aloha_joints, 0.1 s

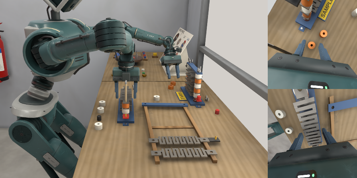R joints 112 38 -113 128 -81 72 -5, 334 -118 83, 0 1 -100, 100 0 0, 66. L joints 94 42 -109 59 -50 64 -70, 608 267 53, 13 -49 -86, -97 -26 0, 46. Torso joints 312. Base. Camera 338 -1173 490, 3 94 -34, 100 -2 1
[1.632, 0.737, -1.906, 1.022, -0.865, 1.123, -1.227, 0.41, 1.961, 0.658, -1.969, 2.229, -1.410, 1.262, -0.085, 0.60, 0.312, 0.000, 0.000, 0.000]

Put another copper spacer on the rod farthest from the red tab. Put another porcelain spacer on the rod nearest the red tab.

[1.633, 0.737, -1.906, 1.022, -0.865, 1.123, -1.227, 0.41, 1.983, 0.655, -1.932, 2.208, -1.360, 1.284, -0.114, 0.60, 0.312, 0.000, 0.000, 0.000]
